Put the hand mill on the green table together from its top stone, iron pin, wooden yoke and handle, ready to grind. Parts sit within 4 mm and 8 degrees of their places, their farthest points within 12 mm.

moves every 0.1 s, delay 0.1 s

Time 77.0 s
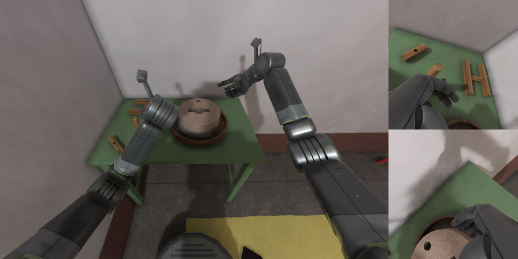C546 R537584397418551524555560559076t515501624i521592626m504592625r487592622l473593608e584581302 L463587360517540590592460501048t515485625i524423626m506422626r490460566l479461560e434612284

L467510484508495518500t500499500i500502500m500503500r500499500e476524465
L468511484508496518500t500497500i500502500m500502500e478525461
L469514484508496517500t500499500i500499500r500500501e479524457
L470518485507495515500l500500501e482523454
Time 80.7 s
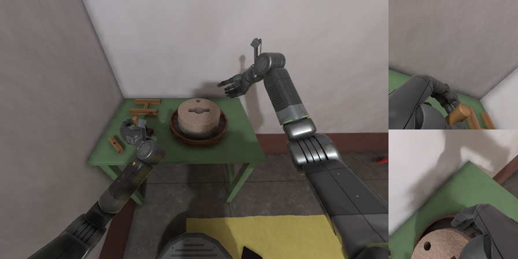C546 R537584397418552524555560559076t515501624i521592626m504592625r487592622l473593608e584581302 L437606360492524597600500508019t515470624i524436625m506436625r490460561l479460555e424626260

Lr500500497l500500498
hold
L501496499r500499497l500500498
L501489499
L501479499
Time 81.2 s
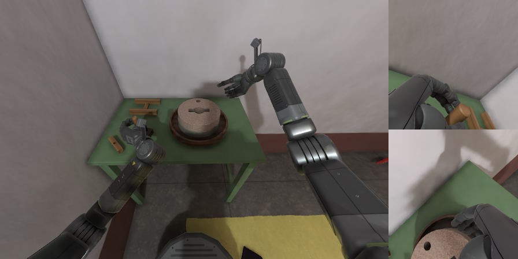C546 R537584397418552524555560559076t515501624i521592626m504592625r487592622l473593608e584581302 L437604360492524597600500508019t515470624i524436625m506436625r491459558l479460553e424625261

L502471499r499499499l500499498
L507465503500502500500e497490515
L516464511500507500500e498487520
L527467519500512501500r500498499e500487521
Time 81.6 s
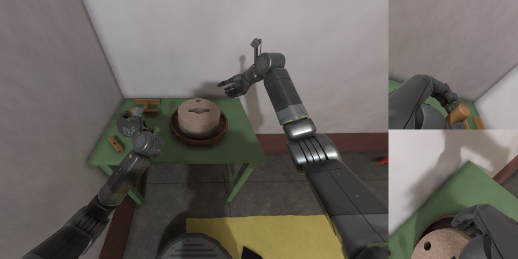C546 R537584397418551524555560559076t515501624i521592626m504592625r487592622l473593608e584581302 L440591362496524597600499504019t515470624i524436625m506436625r490459557l478459551e425622268

L536475526500516501500e503488520
L540479530500519500500e503487519
L541480531500520500500e503486519
L542481530500519500500e503485519
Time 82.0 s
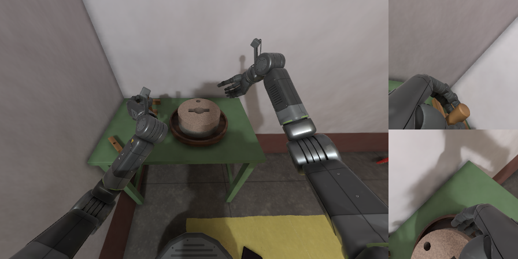C546 R537584397418552524555560559076t515501624i521592626m504592625r487592622l473593608e584581302 L456581374520525595598500479019t515470624i524436625m506436625r490457556l478459551e429616278

L543482530500519500500e504483519
L544485532500518500500e505483519
L544489533500517500500e508483518
L545494533500516500500e505479520
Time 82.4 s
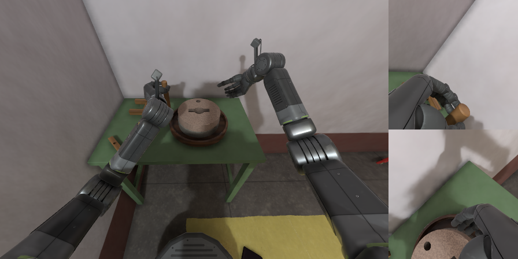C546 R537584397418552524555560559076t515501624i521592626m504592625r487592622l473593608e584581302 L474575387543525587590500456019t515470624i524436625m506436625r490457556l478459551e435608287

L545497533500514500500e504475520
L545501532500512499500e509477518
L543502531500510499500e516480515
L539504528500509500500e517483512
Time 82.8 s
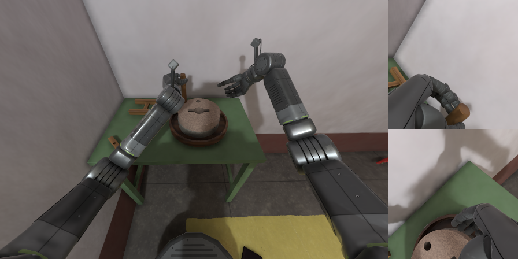C546 R537584397418552524555560559076t515501624i521592626m504592625r487592622l473593608e584581302 L492574400557524578581500441019t515470624i524436625m506436625r490457556l478459551e442599295

L534503524500508500500e516484510
L528505520500507500500e513487508
L523506516500505500500e510489506
L516509512500504500500t500486496m499509496e506494503
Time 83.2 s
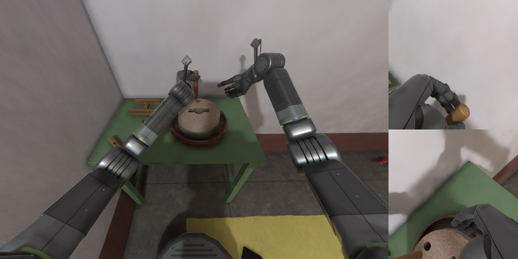C546 R537584397418552524555560559076t515501624i521592626m504592625r487592622l473593608e584581302 L504576409565525572574500433019t515470624i524436625m506436625r490457556l478459551e450592299

L509510506e501500500
L503511501
hold
hold
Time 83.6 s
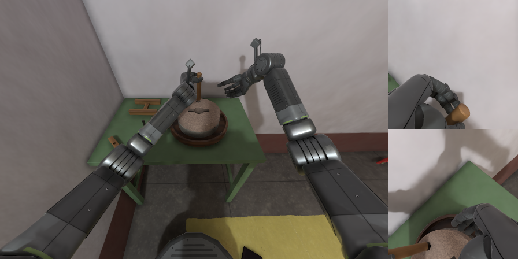C546 R537584397418552524555560559076t515501624i521592626m504592625r487592622l473593608e584581302 L507579411566524571573500432019t515470624i524436625m506436625r490457556l478459551e452592299

hold
L502503500500500501500
L501507500
L501509500500500501500
L501509499
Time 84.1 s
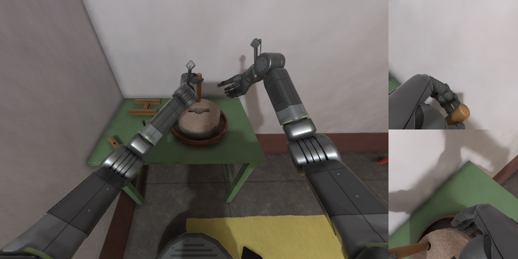C546 R537584397418551524555560559076t515501624i521592626m504592625r487592622l473593608e584581302 L507581411566525571573500432019t515470624i524436625m506436625r490457556l478459551e452593299

L501507499
L501506499
L501506500
L501506500
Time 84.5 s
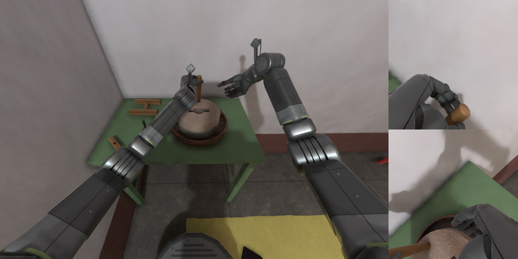C546 R537584397418551524555560559076t515501624i521592626m504592625r487592622l473593608e584581302 L507582411566525571573501431019t516470624i524436625m506436625r490457556l478459551e452594299

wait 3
L501504499t499493498i499503499m500504499
L501503499t499500500i500501500m500501500
L501502499t500501500i500499500m500499500
L501499499t500501500i500498500m500498500
L502492499t500501500i500497500m500498500
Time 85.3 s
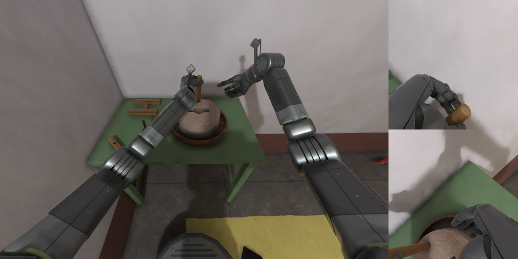C546 R536584397418552524555560559076t515501624i521592626m504592625r487592622l473593608e584581302 L507583411566525571573501432022t516472625i524435625m506435625r490457556l478459551e452594298

L501483499t500502500i500497500m500497500
L502475499t500506500i500495500m500495500r500502503l500500502
L502472499499500501500t500505500r500503504l500501503e491485508
L505477498495500505500r500501505l501502506
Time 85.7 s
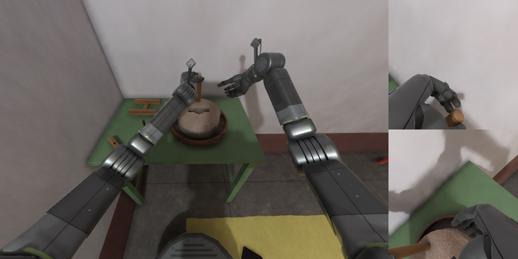C546 R537584397418552524555560559076t515501624i521592626m504592625r487592622l473593608e584581302 L507575411566525571573500432030t516476625i524431625m506431625r490458557l478459552e452589301

L507486497491500510500r500501503l500501504
L510493495488500513500r500500502
L510497495487499513500r500500502l500500502e503473508
L511497495488499512500t499499500r500500502e502469508
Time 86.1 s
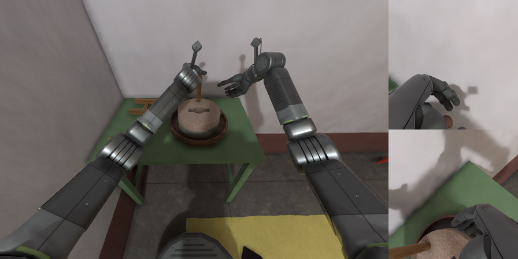C546 R537584397418552524555560559076t515501624i521592626m504592625r487592622l473593608e584581301 L509570409561543566573501432033t516478625i524429625m506429625r490459562l478460556e455579304

L509498496489500511500r500500502e501470507
L507502497491500509500r500500502l500500502e500478505
L505504498494500506500r500500502e498488503
L503504498497500503500r500500502e495496502
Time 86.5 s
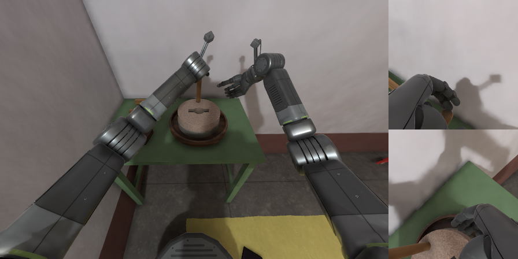C546 R537584397418552524555560559076t515501624i521592626m504592625r487592622l473593608e584581302 L512571408554560559573502432032t515477625i524429625m506429625r490459564l478461559e458569306

Ll501500501
hold
hold
hold
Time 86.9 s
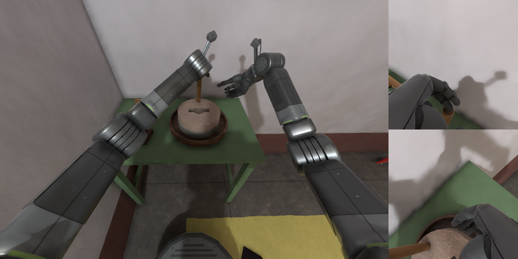C546 R536584397418552524555560559076t515501624i521592626m504592625r487592622l473593608e584581302 L512571408553562558573502432032t515477625i524429625m506429625r490459566l479461560e458568306

hold
hold
L502501500
hold
hold
L501500500
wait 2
L501502500
L501504500e490500501
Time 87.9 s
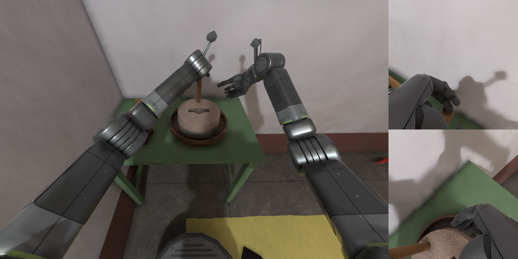C546 R537584397418552524555560559076t515501624i521592626m504592625r487592622l473593608e584581302 L512572408553562558573502432032t515477625i524429625m506429625r490459566l479461560e458568306

L500507500e488501501
L500511499e487503501
L500515499
L500519500
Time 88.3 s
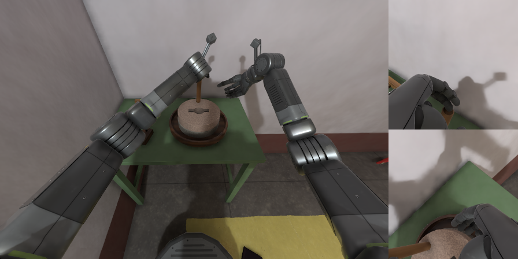C546 R537584397418551524555560559076t515501624i521592626m504592625r487592622l473593608e584581302 L512573408553561559573503432032t515477625i524429625m507431624r490459566l479461560e456568307

L499523501m499498502
L499526502m498497502
L499529502m498496503
L499529502m498495503
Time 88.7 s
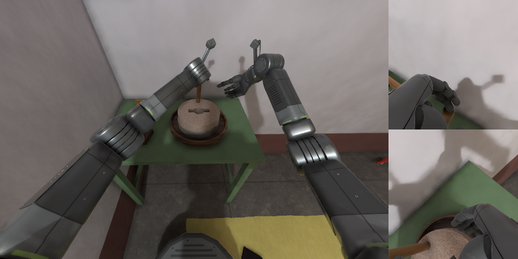C546 R536584398418551524555560559076t515501624i521592626m504592625r487592622l473593608e583581303 L512576409553560560573504431031t515477625i524429625m508432623r490459566l479461560e455571307

L499528501m498495504
L499525501m496496504
L499521501
Lm495499502
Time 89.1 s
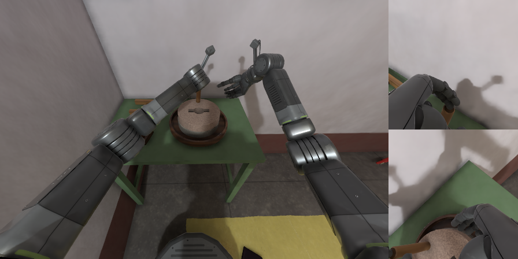C546 R536584398418551524555560559076t515501624i521592626m504592625r487592622l473593608e583581303 L512580409553560560573504431034t515477625i524429625m509427626r490459566l479461560e455573307

Lm494500502
Lm495500501
Lm495501501
Lm495501501
Lm494502501
L499518500
